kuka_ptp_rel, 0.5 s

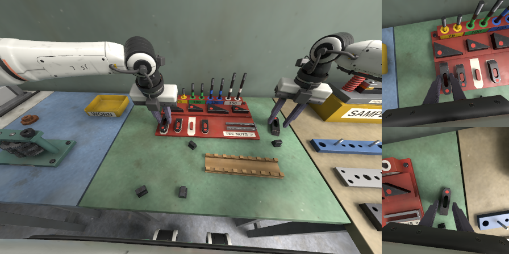R joints 104 50 -104 85 -81 88 -129, 519 -323 31, 0 -1 -100, -31 -95 1, 45. L joints 104 34 -100 105 -93 81 -109, 500 126 40, 26 0 -97, 0 -100 0, 28. Torso joints 275. Base. Head 3 48. Camera 148 4 392, 67 3 -74, 5 -100 0

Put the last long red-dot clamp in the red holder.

R: PTP_REL {A1 -1.33, A2 0.08, A3 -0.31, A4 0.34, A5 -0.74, A6 -1.46, A7 0.25}
R: GRIP(4.6)
L: PTP_REL {A1 -0.95, A2 -0.03, A3 -0.58, A4 0.15, A5 -1.10, A6 -0.84, A7 0.40}
L: GRIP(0.0)
